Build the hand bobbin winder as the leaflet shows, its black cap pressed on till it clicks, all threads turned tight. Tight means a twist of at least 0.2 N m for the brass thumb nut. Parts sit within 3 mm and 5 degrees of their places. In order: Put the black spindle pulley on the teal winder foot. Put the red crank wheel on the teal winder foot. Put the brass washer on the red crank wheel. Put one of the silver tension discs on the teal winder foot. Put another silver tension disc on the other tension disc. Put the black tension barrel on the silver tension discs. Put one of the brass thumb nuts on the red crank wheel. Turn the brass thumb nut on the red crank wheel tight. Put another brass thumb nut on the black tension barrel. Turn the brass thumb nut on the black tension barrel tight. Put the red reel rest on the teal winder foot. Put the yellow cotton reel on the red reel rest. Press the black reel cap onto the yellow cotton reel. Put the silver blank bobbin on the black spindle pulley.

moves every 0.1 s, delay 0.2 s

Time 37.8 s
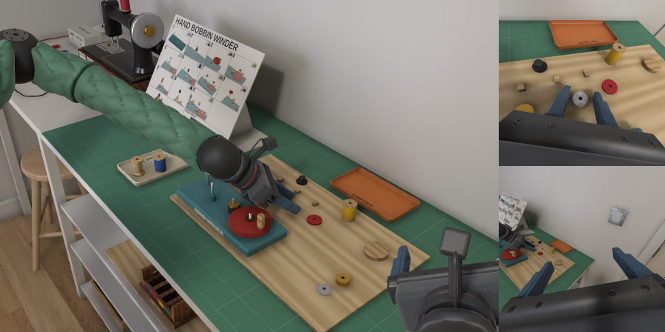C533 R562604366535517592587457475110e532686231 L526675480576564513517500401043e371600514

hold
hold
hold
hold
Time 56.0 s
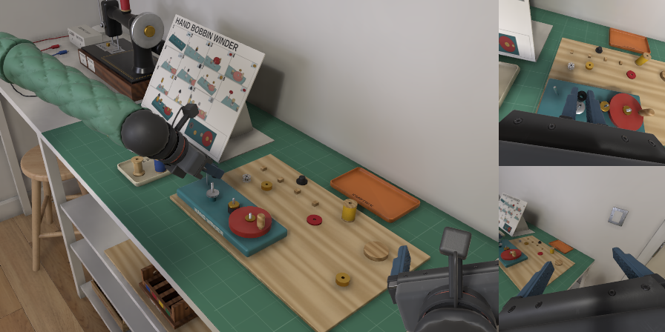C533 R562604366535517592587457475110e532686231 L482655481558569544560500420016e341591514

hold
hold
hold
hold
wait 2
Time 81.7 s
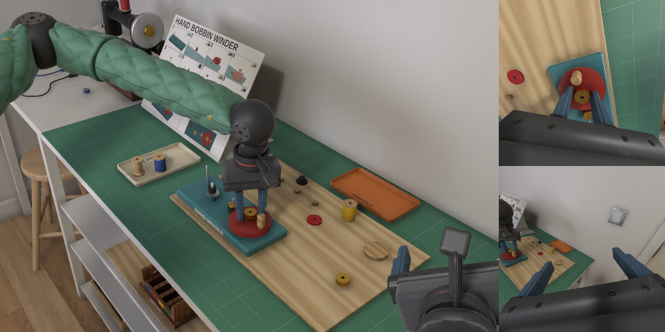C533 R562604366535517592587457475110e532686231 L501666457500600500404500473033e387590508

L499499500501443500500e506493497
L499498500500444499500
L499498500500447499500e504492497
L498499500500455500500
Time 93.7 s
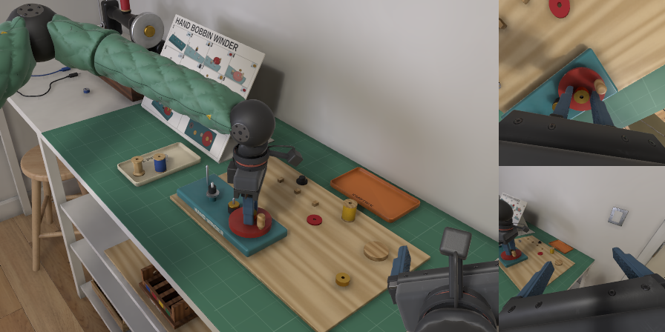C533 R562604366535517592587457475110e532686231 L501666457500600500472500404033e387585507

L498499500500557500500e503512502
L499499500500557499500
L499499500500556499500e503510501
L499499501500552500500
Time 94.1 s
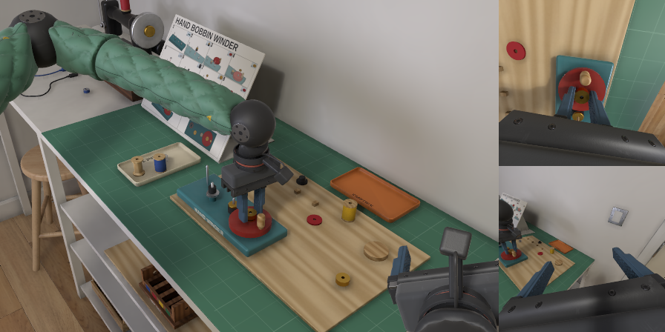C533 R562604366535517592587457475110e532686231 L501666457500600500410500456026e387589508

L499499501500543500510
L499499501500510500507
L500499501500474500500e506498498
L499499500500452500500
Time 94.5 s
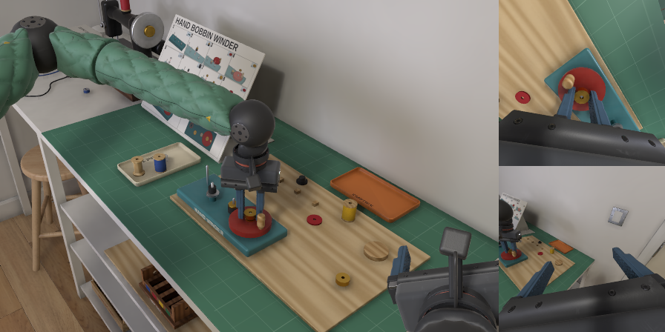C533 R562604366535517592587457475110e532686231 L501666457500600500402500520029e387592509

L498498499500445500500e505493497
L498498499500442500500
L499498500501443500500
L499499500501443500500e506493497
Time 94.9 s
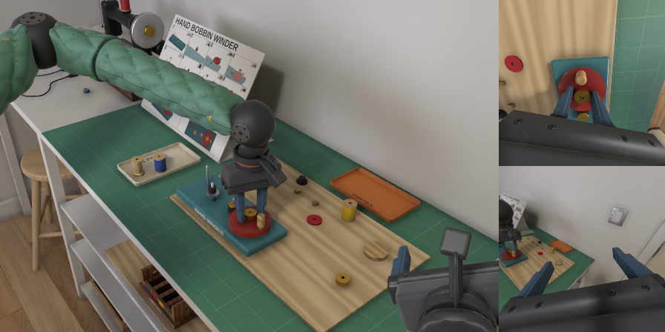C533 R562604366535517592587457475110e532686231 L501666457500600500411500454033e387590508

L499499500500444499500
L499498500500447499500e504492497
L498499500500457500482
L499498500500491500500
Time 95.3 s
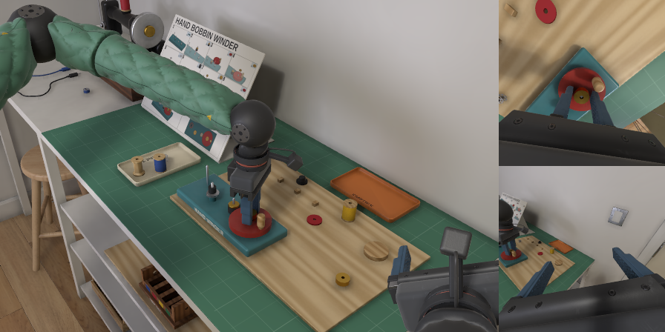C533 R562604366535517592587457475110e532686231 L501666457500600500474500404033e388586507

L499499500500526500500
L499499500500548500500e503511502
L499499500500556500500
L499499500500558500500e503512502
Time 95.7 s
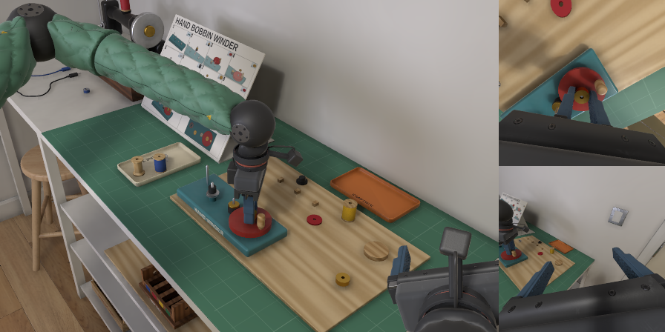C533 R562604366535517592587457475110e532686231 L501666457500600500473500404026e388585507

L499499500499557500500
L499499500499557500500e502511502
L499499500500557500500
L499499500500553500500
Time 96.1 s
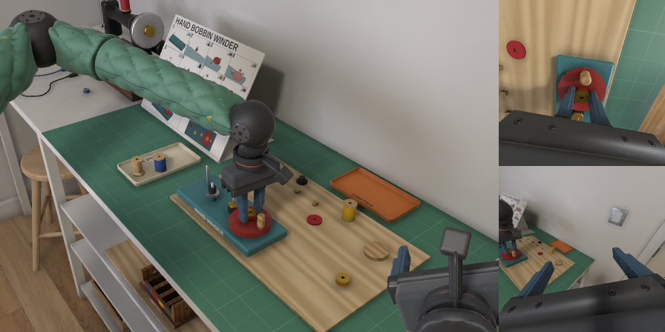C533 R562604366535517592587457475110e532686231 L501666457500600500411500455026e387589508

L499499500500544500510e504510501
L499499500500510500507
L499499500500473500500e505497498
L499499500500452500500
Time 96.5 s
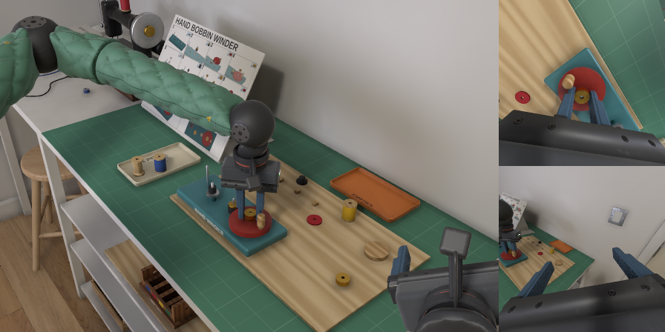C533 R562604366535517592587457475110e532686231 L501666457500600500402500521026e387592509

L499498500500445499500
L499498500500444499500e503494498
L499498500500443500500
L499498500500443500500
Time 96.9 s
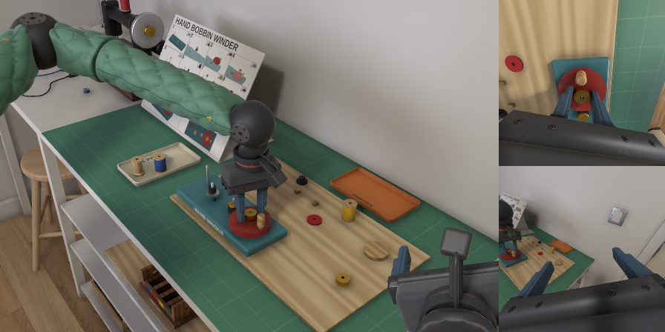C533 R562604366535517592587457475110e532686231 L501666457500600500411500454033e387590508

L499499500500443500500e505493497
L498499500500447500500
L499498500500457500482
L498499500500491500500
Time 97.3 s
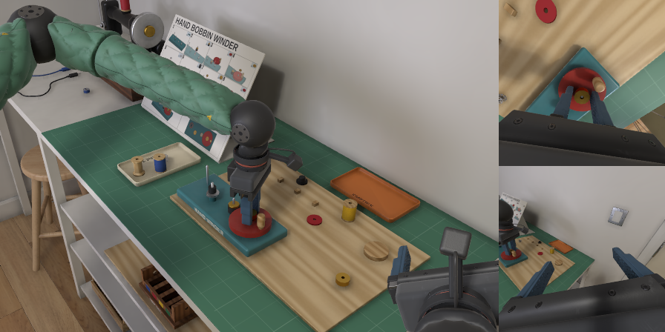C533 R562604366535517592587457475110e532686231 L501666457500600500474500403033e387586507

L499499500500526500500e503506501
L498499500500548500500
L498499500500554500500
L499499500500558500500e503512502
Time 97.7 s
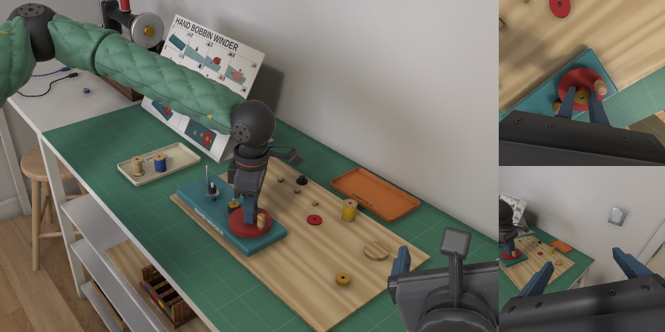C533 R562604366535517592587457475110e532686231 L501666457500600500473500404024e388585507

L499499500500557500500
L499499500500557500500e505512501
L499499500500557500500
L499499500500553500500e503508501
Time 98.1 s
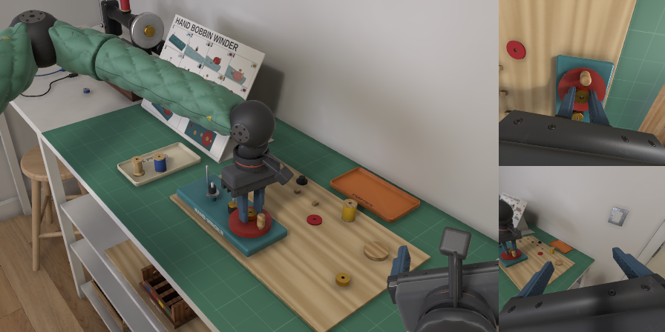C533 R562604366535517592587457475110e532686231 L501666457500600500411500455024e387589508

L499499501500544500510
L499499501500510500509
L499499501500474500500
L499499500500452500500e504494498
